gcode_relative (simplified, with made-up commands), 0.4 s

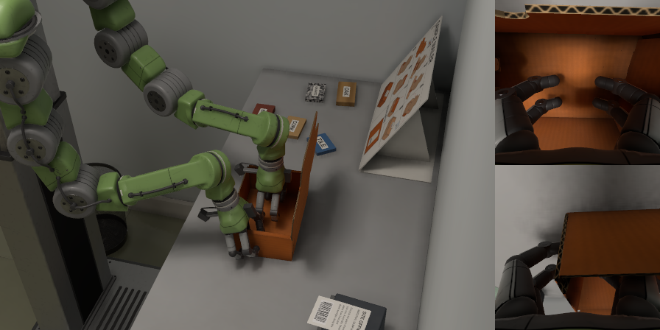R 512 -92 16, 36 2 -93, -5 100 0, 20, tips 19 -18 128, 18 18 128, -18 15 128, -18 -17 128. L 520 52 13, 0 -1 -100, -6 100 -1, 47, tips 18 31 131, 18 -32 132, -18 -31 131, -18 31 132. Base. Camera 876 -1178 1253, -24 72 -65, 96 29 -4

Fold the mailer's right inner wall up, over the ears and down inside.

T1 G91 G1 X-0.6 Y0.0 Z0.4 A0.0 B0.0 C0.0 S4.7
T1 M100 (middle) 0.0 -0.9 -1.0
T2 G91 G1 X1.7 Y-4.4 Z51.2 A0.0 B0.0 C0.0 S37.8
T2 M100 (thumb) 0.0 -1.8 0.0
T2 M100 (index) 0.0 5.5 0.1
T2 M100 (middle) 0.0 6.1 0.2
T2 M100 (ring) 0.0 -5.8 0.1
